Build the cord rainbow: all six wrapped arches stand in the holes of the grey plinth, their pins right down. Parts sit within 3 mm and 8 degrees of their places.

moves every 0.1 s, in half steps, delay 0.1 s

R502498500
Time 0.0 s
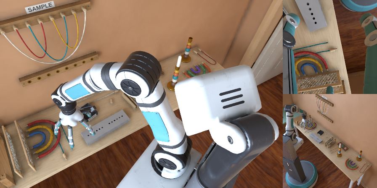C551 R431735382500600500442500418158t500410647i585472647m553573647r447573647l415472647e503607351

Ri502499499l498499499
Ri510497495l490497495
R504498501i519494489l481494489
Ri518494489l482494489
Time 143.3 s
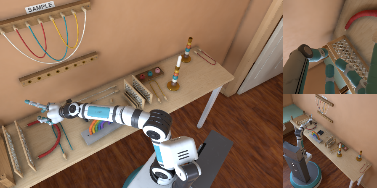C551 R379752409414546521491525404023t500481647i613463629m511516647r488516647l387463629e524691364

R498498502480528515500
R500500500478526513500
R500500500478526513500
R500502502480528513500
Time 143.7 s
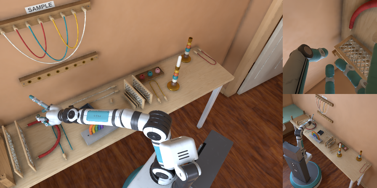C551 R378752409414542530472509405023t500481647i613463629m511516647r488516647l387463629e524692363

R500502502480528515500
R500502502478528515500
R500502502478528515500
R502502502480528515500
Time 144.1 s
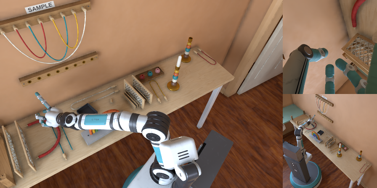C551 R378753410417539541452490413023t500481647i613463629m511516647r488516647l387463629e521692362

R504502501480528517500
R504502501478526517500
R502504502478526515500
R502504502480528515500
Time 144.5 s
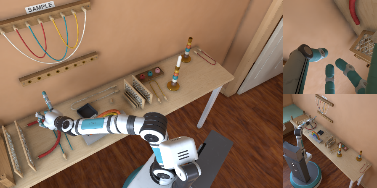C551 R378755411424537553436467430023t500481647i613463629m511516647r488516647l387463629e519693361

R504504501480528517500
R506504501478526517500
R506504501478526517500
R506504501480528517500
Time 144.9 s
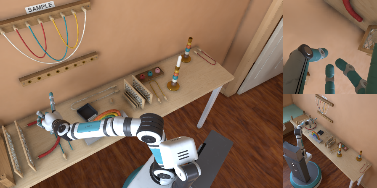C551 R379756412431537562429449451023t500481647i613463629m511516647r488516647l387463629e516693361

R506504501480528517500
R506506501480526517500
R506506501478526517500
R506504501478528517500
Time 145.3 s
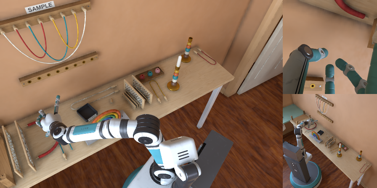C551 R380758412439539569428436472023t500481647i613463629m511516647r488516647l387463629e512695360

R506506503480528515500
R506506503480526515500
R506506503478526517500
R508508501478526517500
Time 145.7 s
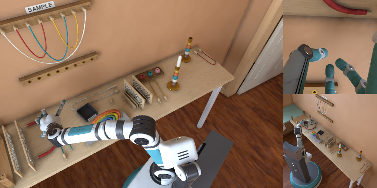C551 R381759412448544573434425498023t500481647i613463629m511516647r488516647l387463629e508696360

R506508501478526517500
R506506501478528515500
R506508501478528515500
R506510501478526515500
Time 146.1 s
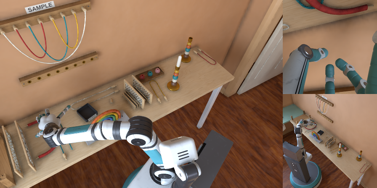C551 R382762413458551575446420525023t500481647i613463629m511516647r488516647l387463629e505698360

R506508503478526515500
R506508503478528515500
R506510501478528515500
R506510501478526513500
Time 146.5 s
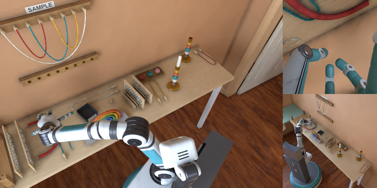C551 R384765413467559573463420548023t500481647i613463629m511516647r488516647l387463629e501699360

R504510501480526513500
R504510501478528513500
R506510501478528513500
R506510501478528513500
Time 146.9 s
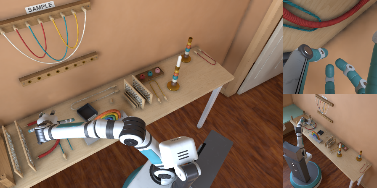C551 R384768413476569568483428567023t500481647i613463629m511516647r488516647l387463629e498701361

R506510501478528513500
R506510501478528513500
R506510501477528511500
R506508501477528511500
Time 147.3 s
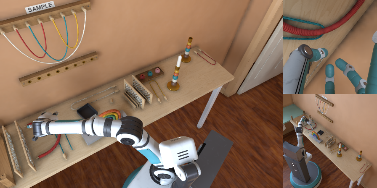C551 R385771413483578560505440579023t500481647i613463629m511516647r488516647l387463629e495703363

R506508501477530511500
R508510501479530509500
R506510501479528509500
R506508501477528509500
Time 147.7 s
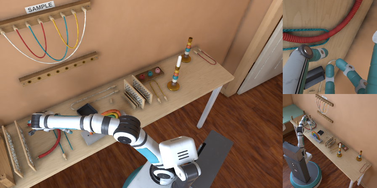C551 R387774413489586550527455585023t500481647i613463629m511516647r488516647l387463629e493705366

R506506501477530509500
R506506501477530509500
R506506499477530507500
R506506499477530507500
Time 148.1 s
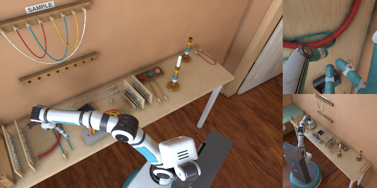C551 R387776412493593536549472583023t500481647i613463629m511516647r488516647l387463629e491707369

R506506499477530507500
R506502499478528505500
R504500501486518504500
hold
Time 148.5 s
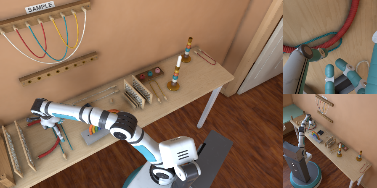C551 R388777411495598521567487573023t500481647i613463629m511516647r488516647l387463629e489708372

hold
R502498500
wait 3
R504498499
hold
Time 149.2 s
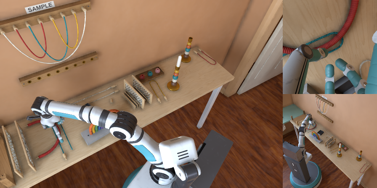C551 R388777411495598521567488573023t500481647i613463629m511516647r488516647l387463629e490708372

hold
hold
R502500502488512502500
R504502501478524505500
R505506503477530505500
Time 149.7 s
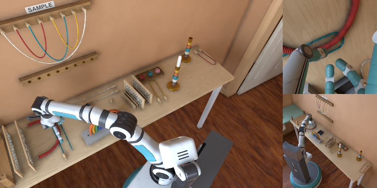C551 R388778411495599515572493569023t500481647i613463629m511516647r488516647l387463629e489709373

R504506499477528505500
R502510502482522502500
R502512502490514501500
hold
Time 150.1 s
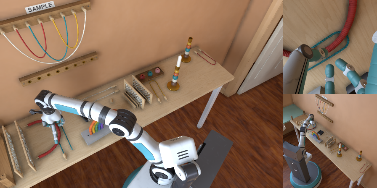C551 R389780411495600502584503555023t500481647i613463629m511516647r488516647l387463629e488710376

R504500499498500500500
hold
hold
R502516498499500496500
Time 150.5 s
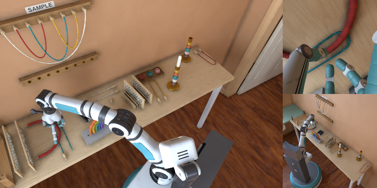C551 R389781411495600500584504554023t500481647i613463629m511516647r488516647l387463629e488710377

R501532496497502492500
R502536498
R502532500
R504524501
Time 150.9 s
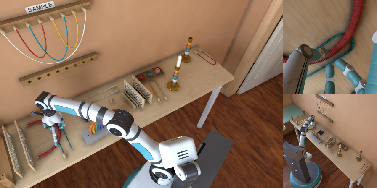C551 R389788411498600499585502553023t500481647i613463629m511516647r488516647l387463629e485713377

R504520501
R502516500
R502510500
hold
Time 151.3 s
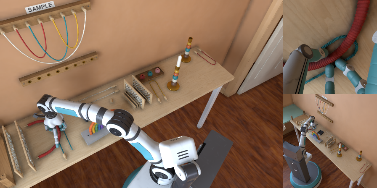C551 R389791411498600499585502553022t500481647i613463629m511516647r489516647l387463629e485713377

R500508500t500504500m498497500r502497500
Rt500505500m497496500r503496500
Rt500505500
Rt500505500m498496500r503497500
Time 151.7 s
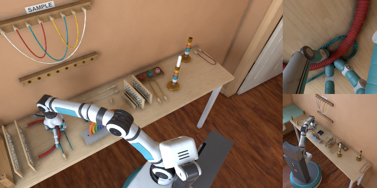C551 R389791411498600500585502553015t500485647i613463629m509513646r491513646l387463629e485713377

Rt500501499m500499500r500500501
Rt500504497i499501501m499497498r501498498l501501501
Rt500505496i495502504m498496497r502496497l504502504
Rt500506497i494502506m498497498r502497498l506502506
Ri494502505l506502505
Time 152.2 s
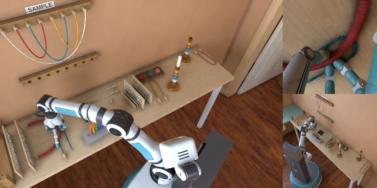C551 R389792411498600499585502553013t500486646i610465632m508512646r491512646l390465632e485713377

Rt500505498i494502505l505501504
R504502499i494502505l504501503
R504492499i494502505l504501503
R502478500
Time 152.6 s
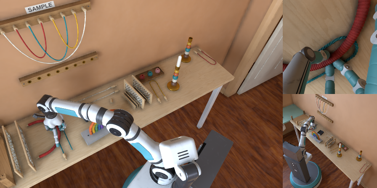C551 R389792411498600499585502553013t500486646i604467637m508512646r492512646l396466637e485713377

R502458500i499500500l503501502
R504448499501500504500i502499498
R504448499503500510500l502501501
R504460501503500510500l502501501
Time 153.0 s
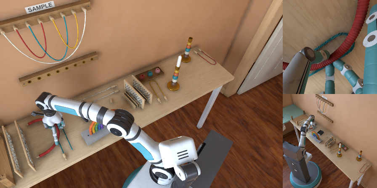C551 R389783410496600500585503553012t500486647i599468640m508512646r492512646l399467639e488710376

Ri504499497l503501502
Rl504501502
R500498500
hold
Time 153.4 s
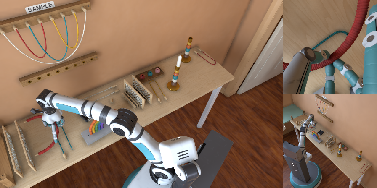C551 R389780411493600501585505553012t500486647i599468640m508511646r492512646l403469641e489709376

hold
R511486507503500504500
R520468513503500510500
R524444515506500515500
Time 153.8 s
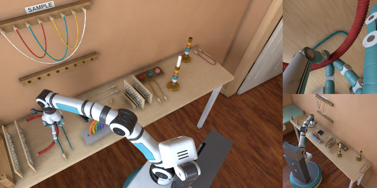C551 R390778412491600502584506553012t500486647i599468640m508511646r492512646l404469642e492707375

R520430513507500519500
R509416505507500521500
R497412496507500519500
R490414489507500521500
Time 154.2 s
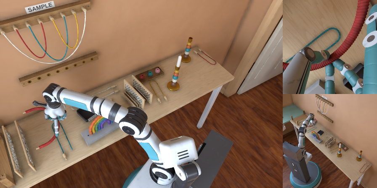C551 R392762413477597507583516554012t500486646i599468640m508511646r492512646l404469642e502700372

R490420489507500521500
R495432491507500519500
R497446492506500515500
R497464494503500510500
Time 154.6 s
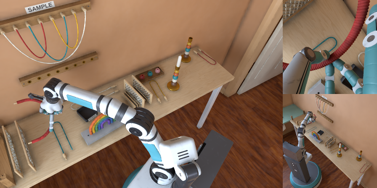C551 R389746411463592512580525555012t500486646i599468640m508511646r492512646l404469642e509697369

R499478496501500506500
R500490498501500504500
R502494500
hold
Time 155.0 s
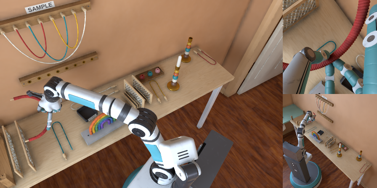C551 R389743411460591513579527555012t500486646i599468640m508511646r492511646l404469642e510696369

hold
B499499500
B494493500
B485483500
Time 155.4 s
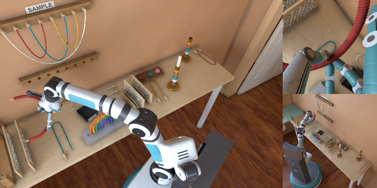C551 R389743411460591513579527555012t500486646i599468640m508511646r492511646l404469642e511696369

Rm498499499r501497499 B475472501
B467464501
B463459501
B463459501
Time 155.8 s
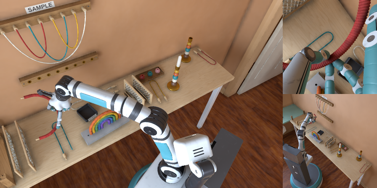C551 R406742414459590513579527555012t500486646i599468640m508511646r491511646l404469642e531696373

B467463501
B473470500
B482480500
B492491500
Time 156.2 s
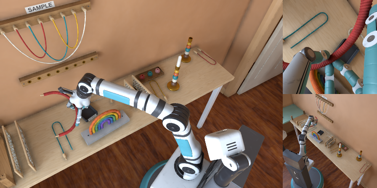C551 R426742418459590513578528555011t500486646i599468640m507511646r491511646l404469642e548696377

hold
hold
hold
hold
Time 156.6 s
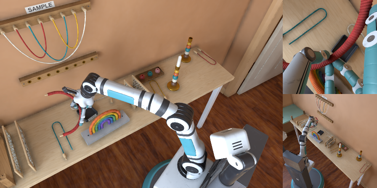C551 R427743418460591513579527556011t500486646i599468640m507511645r491511646l404469642e548696377

hold
hold
hold
R508496497506498497500
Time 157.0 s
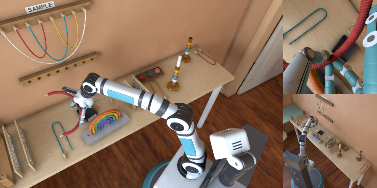C551 R427742418459591513579527555011t500486646i599468640m507511645r491511646l404469642e548696377

R515494492514494496500
R522494487521490493500
R528494484525488490500
R530494482529488488500
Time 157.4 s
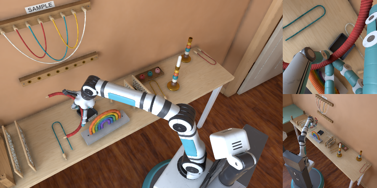C551 R431742417462590521576517563011t500486646i599468640m507511645r491511646l404469642e552694374

R532492481531486488500
R532492481533486487500
R532494481533486487500
R530494482530486486500
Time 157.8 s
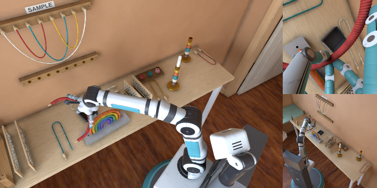C551 R437741413467586539570494572011t500486646i599468640m507511645r492511646l404469642e559692370

R530494484530486486500
R530494484533486487500
R530494486533486487500t500505497m500499500r502498498
R528494486531488488500
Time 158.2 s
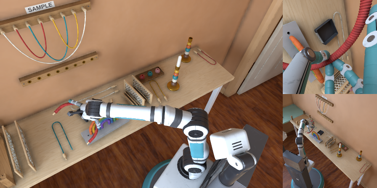C551 R443739410470577556560470574011t500486646i599468640m507511645r492511646l404469642e565691367

R529496488530488486500
R529496488530486486500
R529496488533486487500
R529496488533486487500
